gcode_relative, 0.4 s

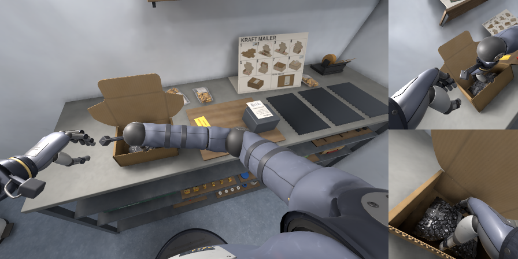R 542 79 846, -1 0 -100, 100 -4 -1, 91, tips 15 -7 125, 21 99 126, 4 100 125, -13 99 122, -28 99 105. L 450 223 1001, 33 -30 -89, -86 31 -42, 29, tips 15 -24 124, 21 -68 126, 4 -69 125, -12 -70 122, -28 -72 109. Base. Head -16 50. Camera 124 -20 1396, 62 -17 -77, -27 -96 0

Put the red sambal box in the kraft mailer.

T1 G91 G1 X0.1 Y0.1 Z11.5 A0.0 B0.0 C0.0 S90.4
T1 M100 (thumb) -0.2 1.5 0.0
T1 M100 (index) 0.0 -2.5 -0.1
T1 M100 (middle) 0.0 -2.6 0.0
T1 M100 (ring) 0.0 -3.0 0.2
T2 G91 G1 X0.0 Y0.0 Z0.0 A0.0 B0.0 C0.0 S29.0
